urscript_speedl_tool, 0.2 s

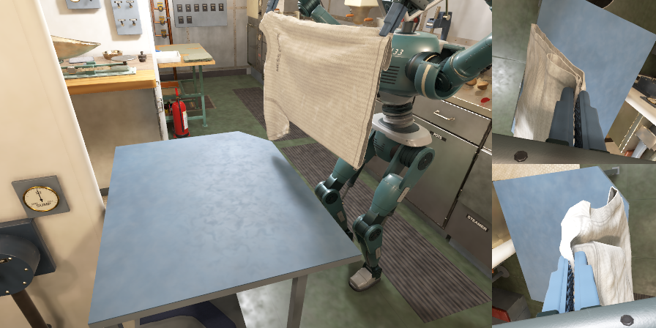R 96 109 1362, -36 92 -15, 85 39 36, 4. L 343 108 791, -37 92 -15, -85 -40 -36, 4. Base. Camera 1490, 0 52 85, 100 0 0

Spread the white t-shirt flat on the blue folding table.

speedl(in_tool([0.000, 0.000, 0.000, 0.00, 0.00, 0.00]), a=5) # right
rq_move(241) # right
speedl(in_tool([0.000, 0.000, 0.000, 0.00, 0.00, 0.00]), a=5) # left
rq_move(255) # left
set_base([0.008, 0.119, -0.13])
